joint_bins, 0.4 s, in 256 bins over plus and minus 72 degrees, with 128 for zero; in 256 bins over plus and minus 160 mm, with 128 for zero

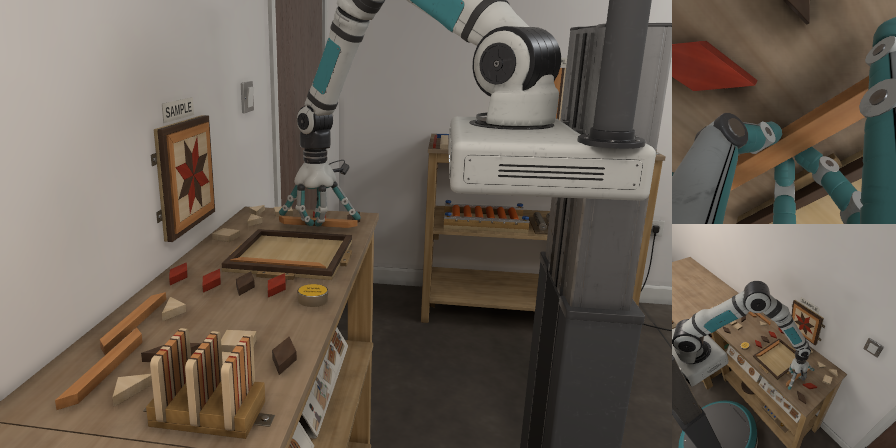R joints 36 51 100 0 29 -124, 487 -313 33, 0 0 -100, 5 100 0, 18, tips 0 -17 146, 100 -33 140, 10 14 146, -10 14 146, -100 -33 140. Torso joints 844. Base. Camera 185 1080 465, 17 -94 -30, -98 -18 0

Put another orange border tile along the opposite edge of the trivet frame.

116 120 137 124 128 140 5 128 128 128 122 130 131 129 128 128 128 128 128 128 128 128 128 128 128 128
